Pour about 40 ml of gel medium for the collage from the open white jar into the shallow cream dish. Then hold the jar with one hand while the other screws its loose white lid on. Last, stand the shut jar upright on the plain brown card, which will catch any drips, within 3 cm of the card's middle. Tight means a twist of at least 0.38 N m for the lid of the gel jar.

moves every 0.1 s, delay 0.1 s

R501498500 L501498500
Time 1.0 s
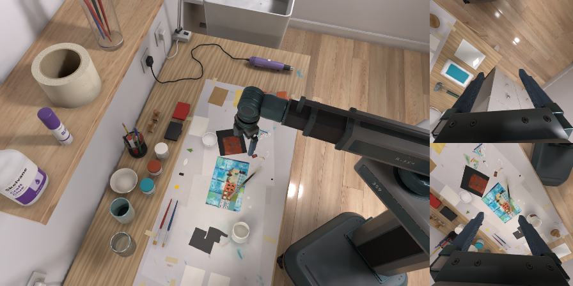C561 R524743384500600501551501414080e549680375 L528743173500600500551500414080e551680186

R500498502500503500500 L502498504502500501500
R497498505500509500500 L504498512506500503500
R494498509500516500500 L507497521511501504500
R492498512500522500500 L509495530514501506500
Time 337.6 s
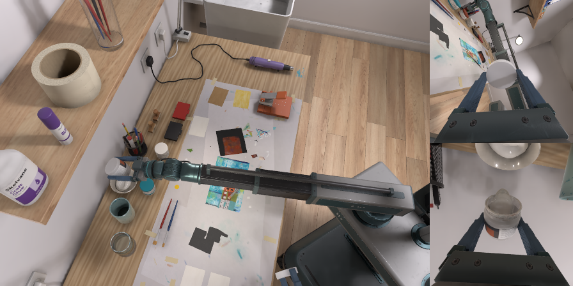C561 R403769373402517514486500401066e490758361 L554758282473500596525403507065e596758230

R500532500498500484500
R499508500500500496500
R503462500502500517500
R505486499500500505500
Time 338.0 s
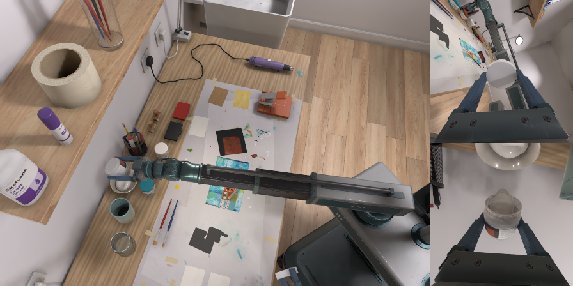C561 R403769374402517514486500401066e490758361 L554758282473500596525403507065e596758230

R500532499498499484500
R499508499500499495500
R503463500502500516500
R504487500500500505500
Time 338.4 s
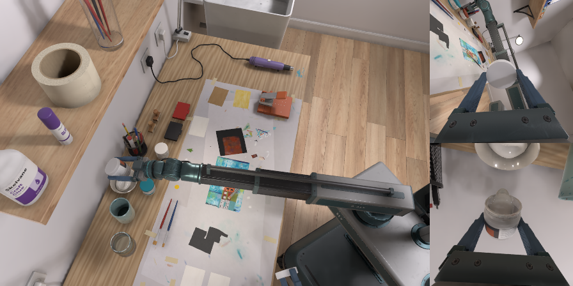C561 R403769373402517514486500401066e490758361 L554758282473500596525403507065e596758230

R500532500498500484500
R499508500500500496500
R503462500502500517500
R504486499500500505500
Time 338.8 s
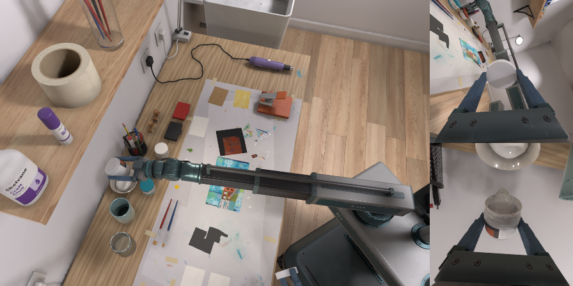C561 R403769373402517514486500401066e490758361 L554758282473500596525403507065e596758230

R501532500498500484500
R500508499500500496500
R503462500502500516500
R504487499501500505500
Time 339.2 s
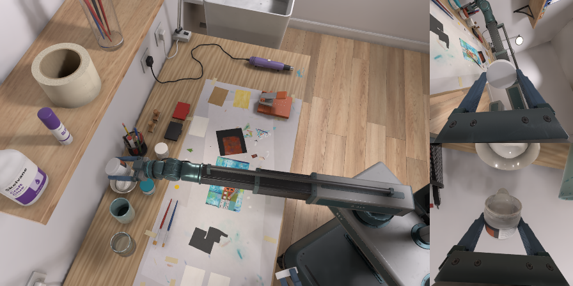C561 R403769373402517514486500401066e490758361 L554758282473500596525403507065e596758230

R500532500498500484500
R499508500499500496500
R503462500502500516500
R504487500501500505500
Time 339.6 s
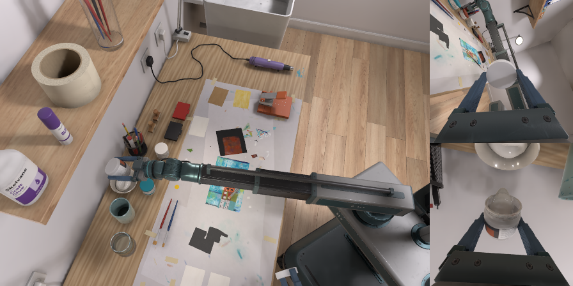C561 R403769374402517514486500401066e490758361 L554758282473500596525403507065e596758230

R500532500498500484500
R499508500499500496500
R503462499502500517500
R504487499501500505500
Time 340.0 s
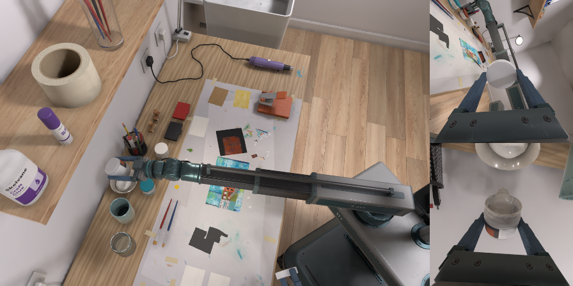C561 R403769374402517514486500401066e490758361 L554758282473500596525403507065e596758230

R500532499498500484500
R500508500499500496500
R504462500502500516500
R504487500501500505500
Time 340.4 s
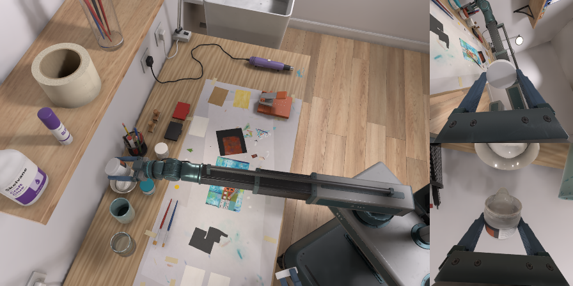C561 R403769374402517514486499401066e490758361 L554758282473500596525403507065e596758230

R499532500498500484500
R499508500500500496500
R503462500502500516500
R504487499501500505500
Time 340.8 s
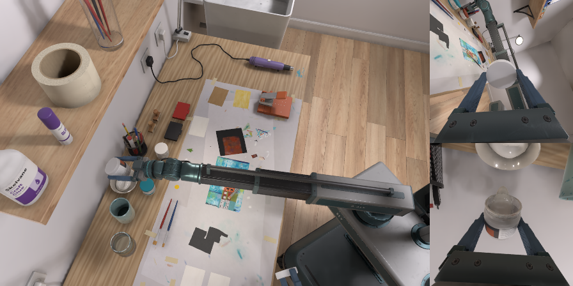C561 R403769374402517514486500401066e490758361 L554758282473500596525403507065e596758230

R500532499498500484500
R500508499499500496500
R503462500502500517500
R504487500501500505500
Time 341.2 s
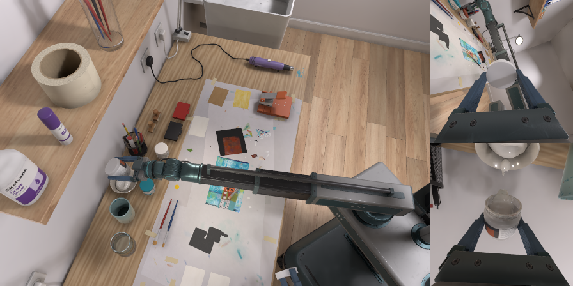C561 R403769373402517514486500401066e490758361 L554758282473500596525403507065e596758230

R500532500498500484500
R500508500499500496500
R503462500502500516500
R504487500501500505500
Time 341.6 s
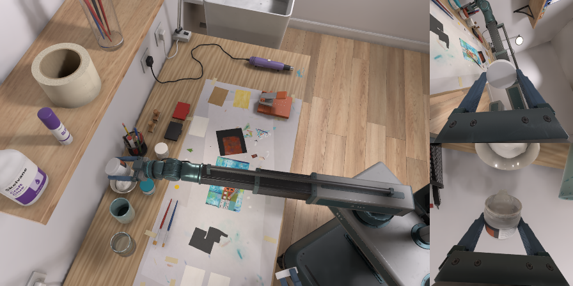C561 R403769374402517514486500401066e490758361 L554758282473500596525403507065e596758230

R500532499498500484500
R499508499499500496500
R503462500502500516500
R504487500501500505500
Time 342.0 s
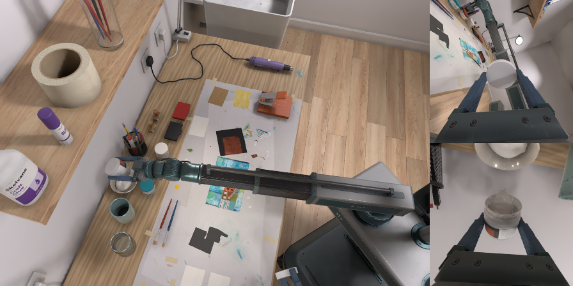C561 R403769373402517514486500401066e490758361 L554758282473500596525403507065e596758230

R500532500498500484500
R499508499499500496500
R503462500502500517500
R504486499501500505500
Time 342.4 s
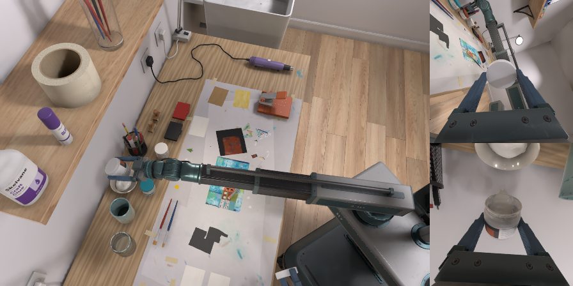C561 R403769373402517514486499401066e490758361 L554758282473500596525403507065e596758230

R500532500498500484500
R500508500500500495500
R504462500502500517500
R505480499501500508500
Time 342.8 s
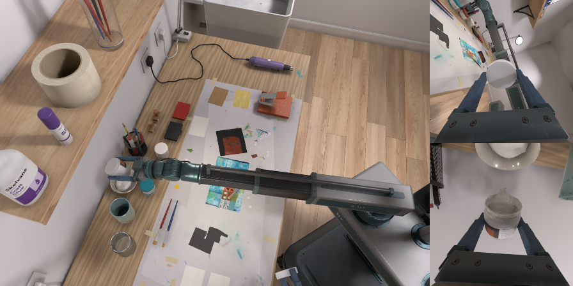C561 R403769374402517514486500401066e490758361 L554758282473500596525403507065e596758230

R500527499498500486500
R498535500498500483500
R500516500
hold
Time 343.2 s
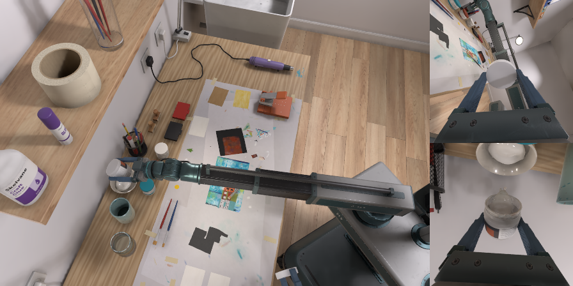C561 R403778373406531514486500401066e487758361 L554758282473500596525403507065e596758230

R502498500500500500500
hold
hold
hold
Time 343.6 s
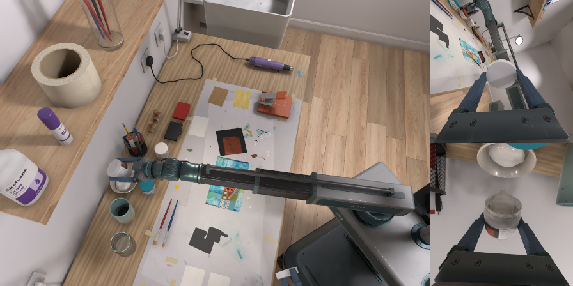C561 R403778374406531514486500401066e488758361 L554758282473500596525403507065e596758230

R502468499502500514500
R503448499503500523500
R503488499500500504500
R499535500497500483500
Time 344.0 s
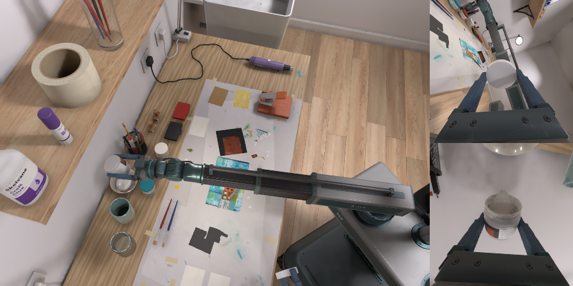C561 R404769373402517514486500401066e490758361 L555758282473500596525403507065e596758230

R499509500500500495500
R503463500503500516500
R504486499501500505500
R500531500497500484500
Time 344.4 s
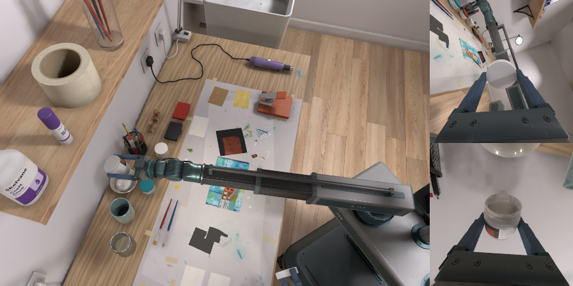C561 R404769373403518514486500401066e490758361 L555758282473500596525403507065e596758230

R500508500499500496500
R504463500502500516500
R504487499501500505500
R500532499498499484500
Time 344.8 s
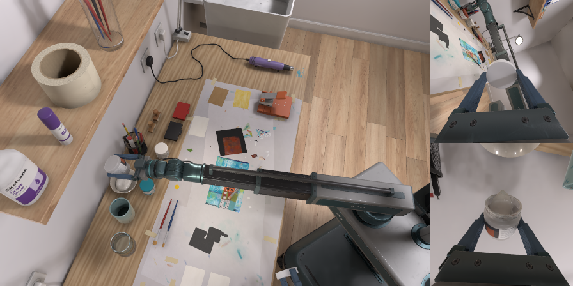C561 R404770374403518514486500401066e490758361 L555758282473500596525403507065e596758230

R499508499499499496500
R503462500502500517500
R504487500501501505500
R500532499498500484500
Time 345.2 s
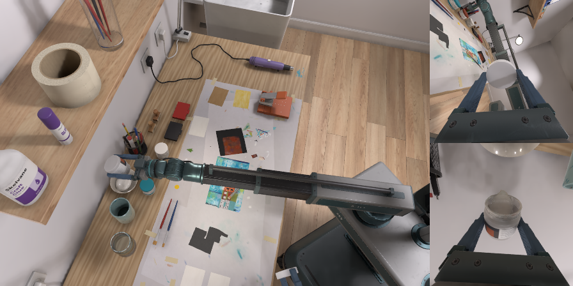C561 R404770373403518514486500401066e490758361 L555758282473500596525403507065e596758230

R499508500500500496500
R503462500502500516500
R504487500501500505500
R500532499498500484500
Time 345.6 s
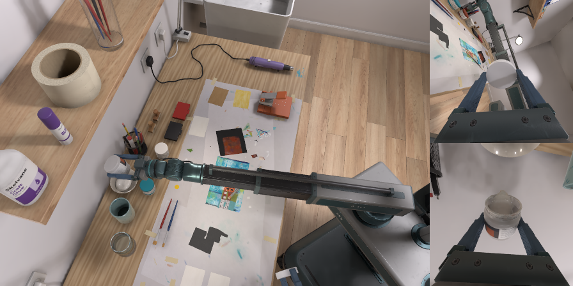C561 R404770373403518514486500401066e490758361 L555758282473500596525403507065e596758230

R499508500499500496500
R503462500502500517500
R504487500501500505500
R500532499498500484500
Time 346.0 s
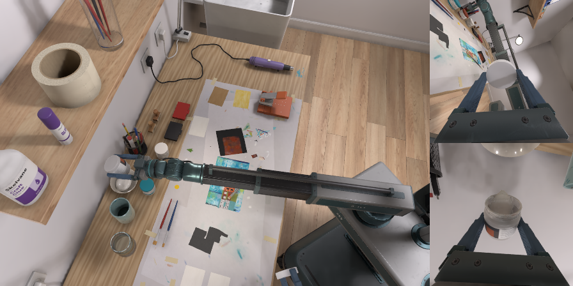C561 R404769374403518514486500401066e490758361 L555758282473500596525403507065e596758230

R500508499499500496500
R504462500502500516500
R504487500501500505500
R500532500498500484500
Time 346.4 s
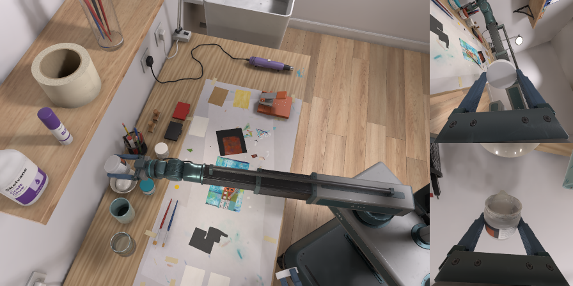C561 R404770374403518514486500401066e490758361 L555758282473500596525403507065e596758230

R499508499499500496500
R503462499502500517500
R504487499501500505500
R500532500498499484500
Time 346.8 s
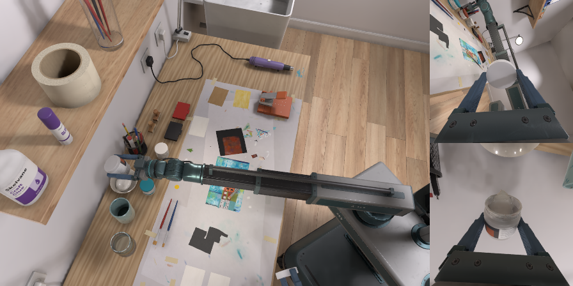C561 R404769373403518514486500401066e490758361 L555758282473500596525403507065e596758230

R499508500500499496500
R503462500502500516500
R504487499501501505500
R500532499498500484500
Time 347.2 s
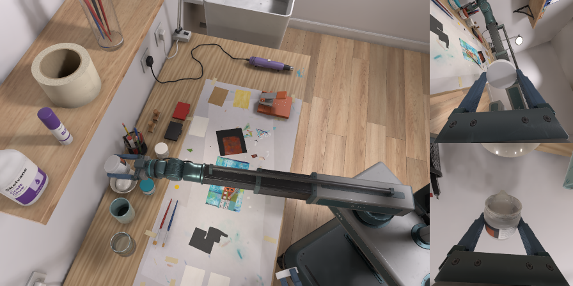C561 R404770373403518514486500401066e490758361 L555758282473500596525403507065e596758230

R499508500499500496500
R503462500502500517500
R504487500501500505500
R501532499498500484500
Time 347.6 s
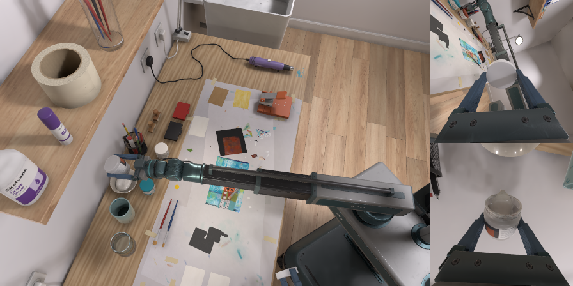C561 R404769373403517514486500401066e490758361 L555758282473500596525403507065e596758230

R500508500499500496500
R503462499502500516500
R504487500501500505500
R500532499498500484500
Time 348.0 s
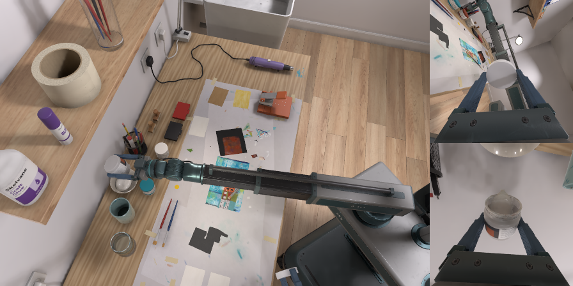C561 R404770373403518514486500401066e490758361 L555758282473500596525403507065e596758230

R499508500499500496500
R503462500502500516500
R504487500501500505500
R500532499498500484500
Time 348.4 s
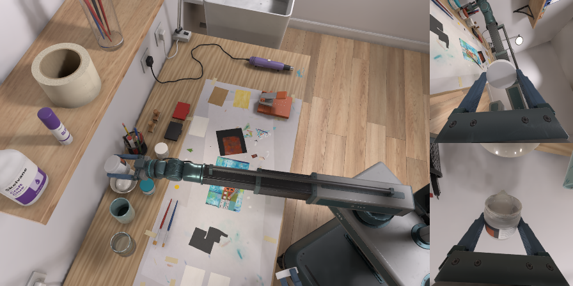C561 R404770374403518514486500401066e490758361 L555758282473500596525403507065e596758230

R499508499499500496500
R503462500502500517500
R504486500501500505500
R500532500498499484500
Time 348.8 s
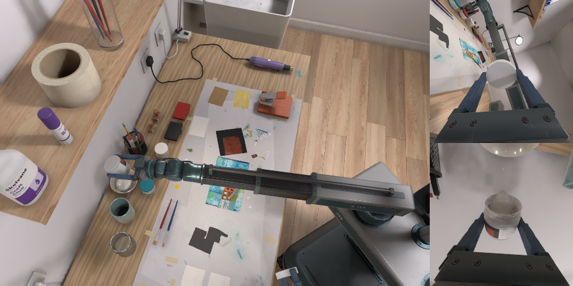C561 R404769374403517514486500401066e490758361 L555758282473500596525403507065e596758230

R500508499500500496500
R504463500502500516500
R504487499501500505500
R500532500498500484500
